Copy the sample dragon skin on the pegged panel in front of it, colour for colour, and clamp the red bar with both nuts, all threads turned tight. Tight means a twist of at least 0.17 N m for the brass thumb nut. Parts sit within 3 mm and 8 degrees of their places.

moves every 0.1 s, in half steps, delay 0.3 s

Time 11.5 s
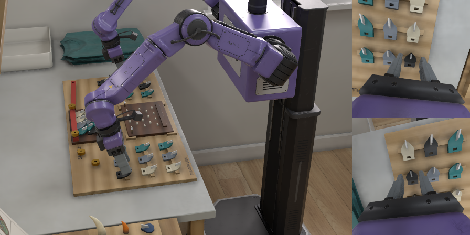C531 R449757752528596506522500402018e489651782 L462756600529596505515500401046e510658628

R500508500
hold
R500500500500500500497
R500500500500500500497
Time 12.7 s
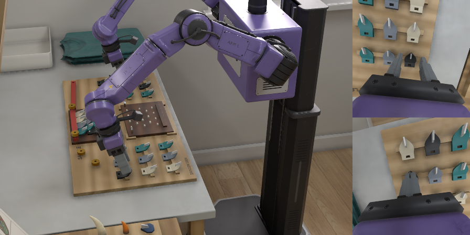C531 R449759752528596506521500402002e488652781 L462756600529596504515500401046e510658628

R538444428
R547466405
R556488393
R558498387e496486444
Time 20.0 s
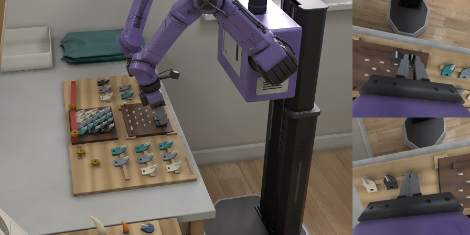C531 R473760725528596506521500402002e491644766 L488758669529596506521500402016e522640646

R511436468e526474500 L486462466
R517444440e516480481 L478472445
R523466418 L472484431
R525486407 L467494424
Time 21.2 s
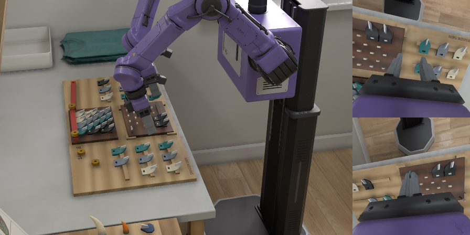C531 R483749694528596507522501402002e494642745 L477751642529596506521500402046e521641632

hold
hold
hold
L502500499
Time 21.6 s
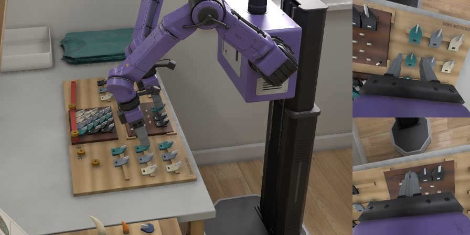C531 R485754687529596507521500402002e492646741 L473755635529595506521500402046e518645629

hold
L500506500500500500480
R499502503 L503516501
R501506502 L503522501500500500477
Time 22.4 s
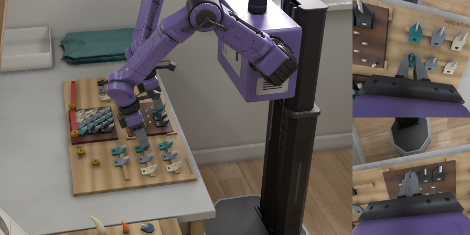C531 R485756687529596506521500402002e492646741 L474759635529596506521500402018e517647629

hold
L500500500500500500497
L500500500500500500497
R500502500500500500515 L500500500500500500485
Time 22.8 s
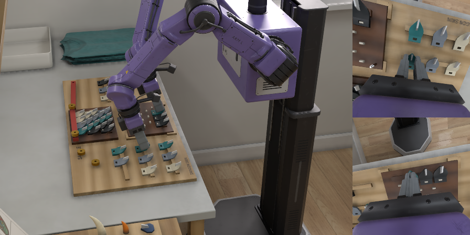C531 R485757687529596506521500402002e492647740 L474760635529596506521500402018e516647629

R500502500500500500514
hold
hold
R500490500500500500506 L500490500
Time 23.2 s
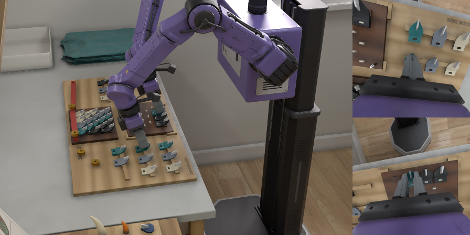C531 R485757687529596506521500402016e492647740 L474760635529596506521500402002e517647629

R500476500 L500470500
R493464511500500500524 L501448513
R482462532 L505436535
R465470557 L509446558
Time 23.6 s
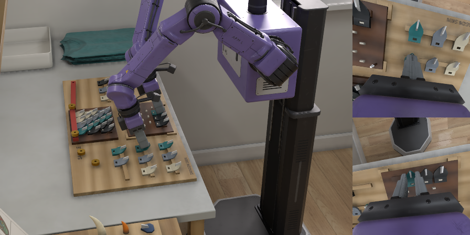C531 R484756687529596506521500402022e492646740 L474758634529596506521500402002e517646629

R450482580 L510466578500500500500
R440494593 L512486591
R436498598e487502571 L512496596
R436500598 L512500596
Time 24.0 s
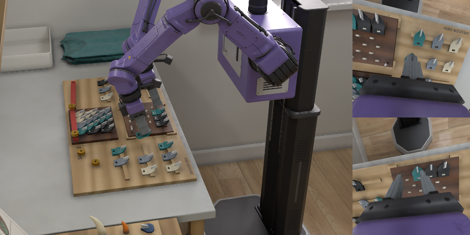C531 R479750695528596506521500402046e493643748 L475749643528596506521500402002e522641633

R436500598 L514500595
R435500601 L515500597
R435500601 L514500595e497506530
R437504597 L514508592e491512520
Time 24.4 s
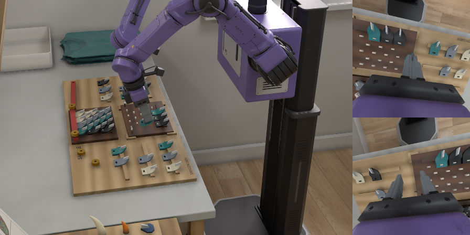C531 R466750715529596506521500402046e491644760 L477748662528596506521500402002e522640642

R440510593 L513522586e480522510
R450518575 L509532567e474526504
R466528551 L505534539e475526497
R482528525 L501526516e482518494
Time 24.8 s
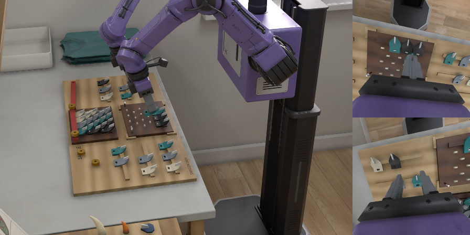C531 R457751730529596506521499402046e490646770 L479750676528596506521500402002e521642646

R494518509501502502500 Le491510494
hold
hold
R500498500500500500500
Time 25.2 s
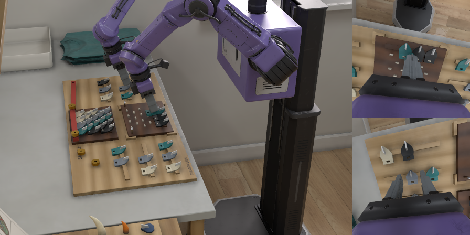C531 R452755736529596506521500402046e488649773 L480755681529596506521500402002e517645646

L500500500
hold
hold
R500510500500500500480 L500502500
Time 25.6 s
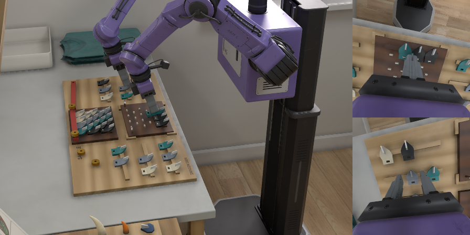C531 R452755737528596506521500402046e488649773 L480755681528596506521500402002e517645646

R499520498500502500472 L500504500
R499524498 L500510500
R499520498 L499512498
R500514500 L500512500
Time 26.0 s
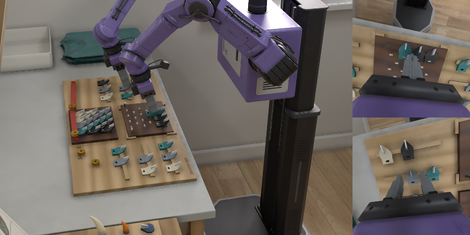C531 R452757736529596506520500402018e487650772 L480755681528596506521500402002e517646646

L500510500
hold
R500502500500500500497 L500506500
hold
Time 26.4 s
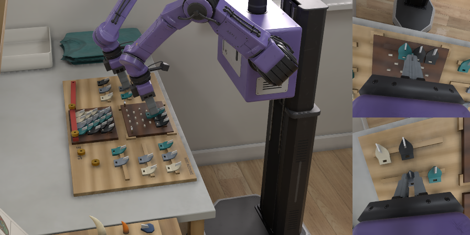C531 R452760736529596506520500402018e486651772 L480757681528596506521500402002e516647646

R500500500500500500482 L500502500500500500514
hold
hold
hold
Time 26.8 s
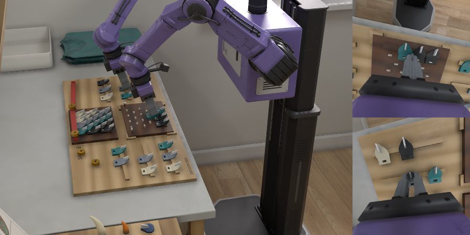C531 R452760736529596506520500402018e486652771 L480757681529596506521500402016e516647646

R502498499 L500498500498500501506
R502480499 L500484500
R504458495e516480511 L502470496500502500524
R516440481 L509462476
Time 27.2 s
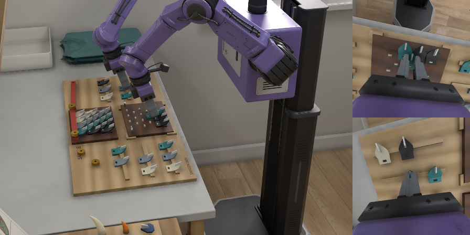C531 R452760736529596506520500402002e486651772 L480758681529596506521500402022e516647646

R533438461 L514464449
R545454440 L521476419
R556476426 L526488397
R560494418 L530498385
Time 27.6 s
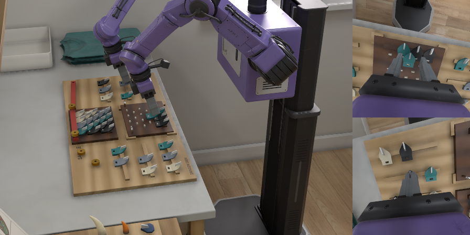C531 R454751734528596506520500402002e490647772 L481752678528596506520500402046e519643643

R564500416e507488458 L530500385
R564500416500498500500 L532500384
R565498418 L532500384
R565498418 L531500382
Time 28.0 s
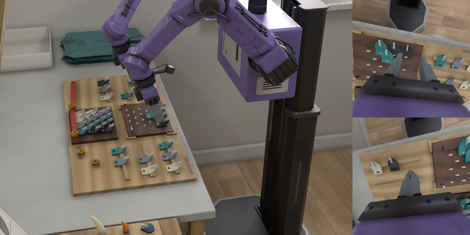C531 R466748718528596506520501402002e492642765 L486751656528596506520500402046e524638633

R563502419 L529500383e532492438
R559516424 L528506389e529496440
R549530435 L527514399
R532536457 L520524425
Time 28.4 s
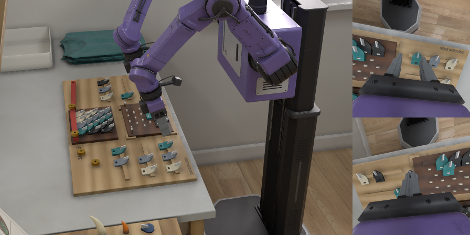C531 R476748705528596507521501402002e494641755 L491751638528596506520501402046e530636622

R517532478497500499500 L512528455
R506520494 L506522480
hold
hold
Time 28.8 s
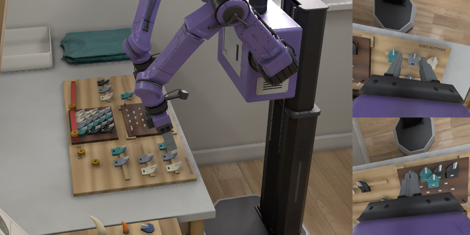C531 R483754696528596507521501402002e493643747 L495754624529596507520501402046e533637614

R500500500
hold
L500502500500500500480
R498502501 L498512501
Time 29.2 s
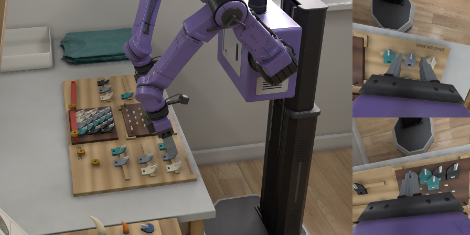C531 R483755696529596506521500402002e493643747 L495755623529596506520500402046e532637614

R498504501 L500520500500498500474
R497508499 L500524500
R499510498 L500520500
R500512500 L500514500
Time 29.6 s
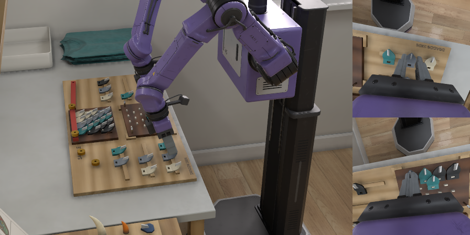C531 R483755696529596506521500402002e492643747 L495758623529596506521500402018e531638614

R501510502
R501508502 L500502500
L500500500500500500497
R500504500500500500515
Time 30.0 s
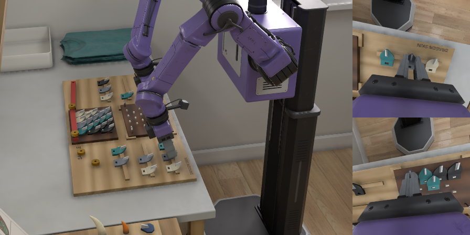C531 R482757696529596506521500402002e492644746 L495760623529596506521500402018e529640614

R500504500500500500514
hold
hold
L500500500500500500485
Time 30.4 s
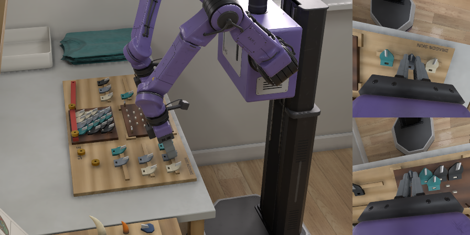C531 R482757696529596506521500402016e492645746 L495760623529596506521500402018e529640614

hold
hold
hold
R500492500500500500506 L500490500
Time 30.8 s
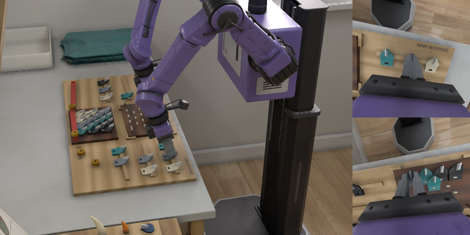C531 R482757696528596506521500402016e492645746 L495760623529596506521500402003e529640614

R500476500 L499470503
R492464510500500500524e507486524 L496448517
R476462526e504488537 L489434544
R453472550 L483442576
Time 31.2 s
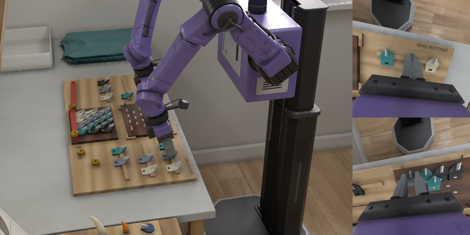C531 R482755696529596506521500402037e492644746 L495757623529596506521500402003e530639614

R431484571 L475466600500500500500
R416494585 L470488615
R409498589 L467498619
R409500589 L468500620
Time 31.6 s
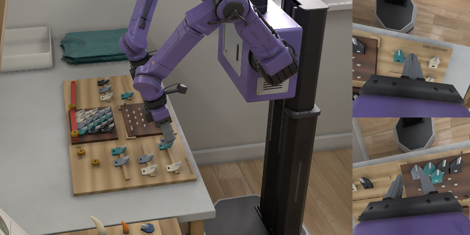C531 R475751703528596506521500402046e492642754 L493748634528596506521500402003e533634620

R411500588e481526549 L470500619e466518556
R412500589e482528546 L471502621e466520556
R410500590e481530542 L470502619e467524558
R411500588e481532535 L470502619e469526564
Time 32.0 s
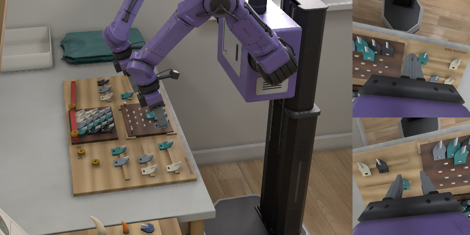C531 R457750721529596506521499402046e489646763 L486748658529596506521499402003e527636631

R411502588e481536530 L470500619e471530564
R414504586e480538524 L473508613e470534563
R419510582501498502500e478542518 L475522597e464544545
R435518566e478540511 L480534571e462546523
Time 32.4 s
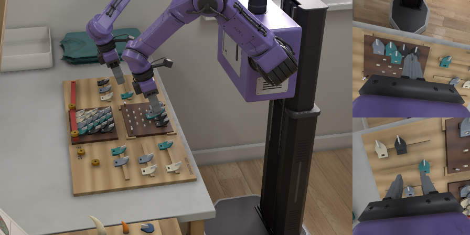C531 R443750734529596506521499402046e486651770 L482748676529596506521499402003e521641642

R455528542e482536504 L487536541e469540503
R477526519e486526499 L493528516501500502500e480526494
R491516505
hold
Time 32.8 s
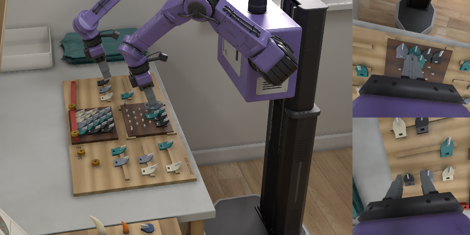C531 R431753747529596506522500402046e482659773 L478753690529596506521500402003e516648648

hold
R503512501500500500480 L500502500
R500522500500500500472 L500506500
R500526500 L500510500
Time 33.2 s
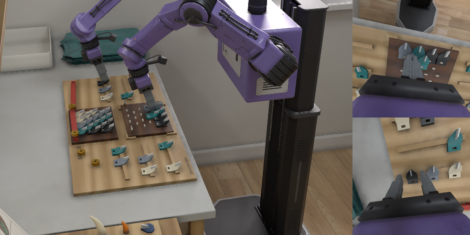C531 R430755748528596506522500402046e481660773 L478755691528596506521500402003e514650647

R500520500 L500512500e491510494
R502512499 L502512499
R502508499 L502510499
hold
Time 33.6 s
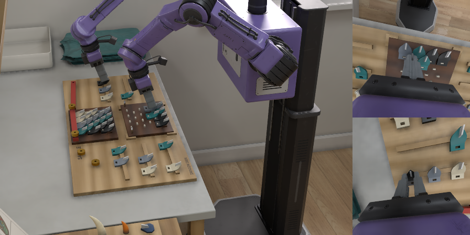C531 R430759748528596506522500402018e480662772 L478756691528596506521500402003e514650647

R500502500500500500497
hold
R500498500500500500483 L500502500500500500514
hold
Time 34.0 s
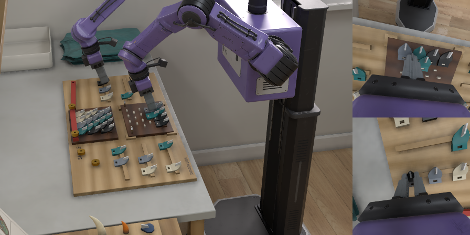C531 R430760748528596506522500402015e480663772 L478757691528596506521500402003e513651647

hold
hold
R500496500 L500498500500500500505
R500478500 L500484500
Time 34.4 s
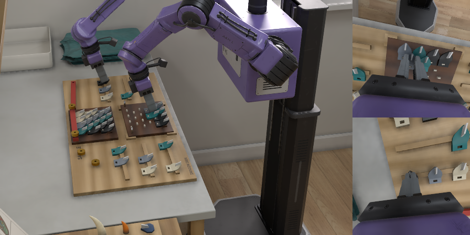C531 R430760748528596506522500402003e480662772 L478758691529596506521500402017e513651647

R504458495 L500470496500500500524
R519440474 L506462475
R537436449 L514464449
R553452423e521456480 L520476422
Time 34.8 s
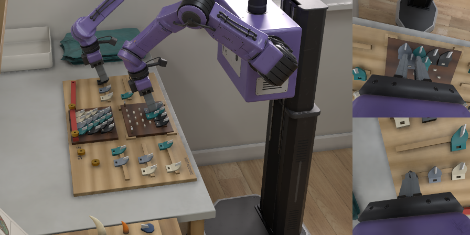C531 R430757748528596506522500402003e481661773 L478755690529596506521500402046e514650646

R562476406e514466470 L524488405
R568494400e512474462 L526498397
R568500397e511476456 L527500394
R571500398e511480453 L527500394
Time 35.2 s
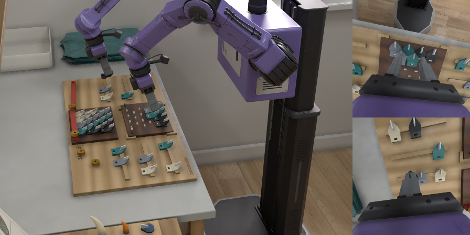C531 R438748736528596506522500402003e485653770 L481751679528596506521500402046e518644638

R571498398e509482450 L527498394
R571500398e511484446 L527500394
R569500399e510488444 L527500394
R569500399e511492442 L527500394
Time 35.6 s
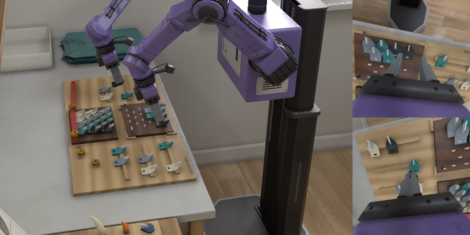C531 R451748718528596507522500402003e487649761 L485751660528596506521500402046e523640627

R571500398e512494439 L527500394
R571500398500502500500e514496435 L527500394499502498500
R571500398 L526500393
R568500397 L527500392
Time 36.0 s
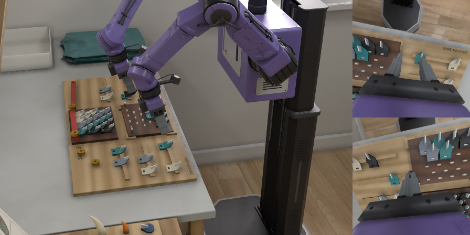C531 R464748698528596507522500402003e489647751 L491751639528596507521500402046e529638616

R568502400 L527500394e543502448
R561514411 L526506397e539506448
R550528429 L525514403
R533534454 L518524426
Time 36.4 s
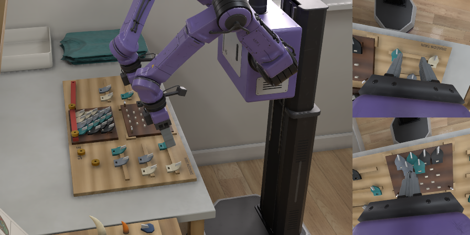C531 R475748682528596507521501402003e492647738 L495751623529596507520501402046e537638606

R516532476 L510528454
R505520492 L505522481
hold
R499502503 L500502500
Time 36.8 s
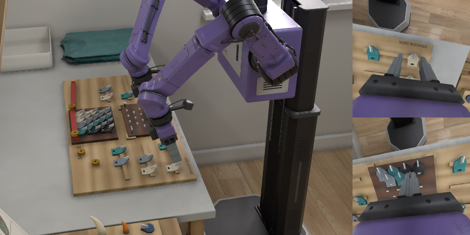C531 R482753672528596507521501402003e493650730 L498754609529596507520501402046e540641600

hold
hold
R500502500 L498510501500498500480
R499506503 L499520503500494500473
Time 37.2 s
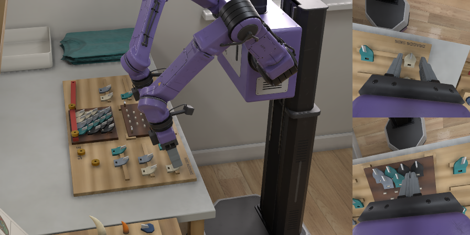C531 R482755672528596506521500402003e493651730 L499756608529596506520500402046e539641599

R501510502 L499524503
R500512500 L500520500
R500512500 L500512500
R500510500 L500508500
